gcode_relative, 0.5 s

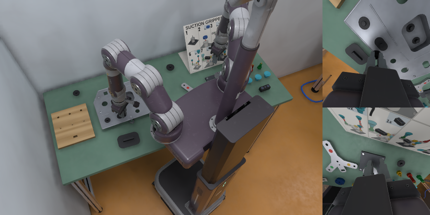R 336 -414 126, 0 1 -100, 17 -98 -1, 21. L 373 228 111, 0 0 -100, 41 -91 0, 11. Base. Camera -344 530 1365, 42 -33 -85, -62 -79 0

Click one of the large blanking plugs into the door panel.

T1 G91 G1 X-51.3 Y-97.8 Z-26.2
T2 G91 G1 X-2.8 Y-61.9 Z-1.0 A0.3 B0.0 C6.5 S0.3
